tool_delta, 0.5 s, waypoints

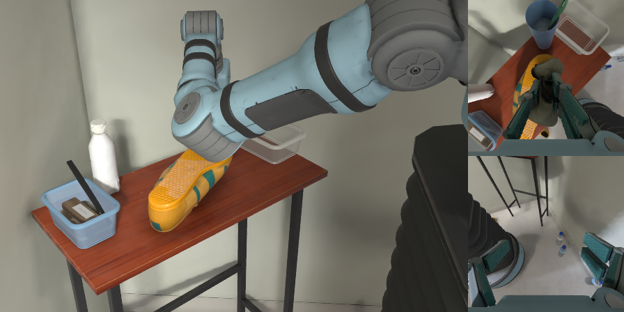R 729 632 854, -70 63 33, 45 4 89, 120. L -45 483 965, 3 92 39, 99 1 -10, 20. Camera 660, 0 51 86, 100 0 0

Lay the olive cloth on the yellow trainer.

R500500500500500500501 L504480509508500488499
